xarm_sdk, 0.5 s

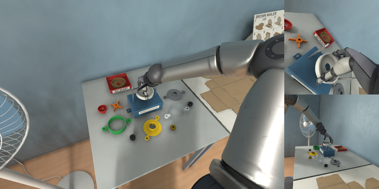R 532 -205 115, 0 0 -100, 100 -1 0, 81, tips 14 -9 104, 17 85 105, 3 85 105, -11 83 102. Base. Head -22 48. Camera 124 -32 580, 62 -26 -74, -38 -92 0
arm.set_servo_cartesian([532.2, -205.4, 114.6, 179.8, 0.0, 89.5])
arm.set_gripper_position(850)
arm.move_thumb(13.6, -8.6, 103.7)
arm.move_index(17.3, 84.7, 105.5)
arm.move_middle(3.1, 85.3, 105.4)
arm.move_ring(-11.1, 82.6, 102.2)
base.move(0.0, 0.0, 0.0)
head.move(-22.4, 47.7)

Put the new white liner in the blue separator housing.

arm.set_servo_cartesian([529.8, -205.1, 103.7, 179.8, 0.0, 89.5])
arm.set_gripper_position(693)
arm.move_thumb(11.6, 14.5, 107.7)
arm.move_index(16.0, 74.0, 107.6)
arm.move_middle(3.2, 76.4, 105.2)
arm.move_ring(-9.6, 78.2, 102.8)
base.move(0.1, -0.1, 0.0)
head.move(-22.2, 47.7)
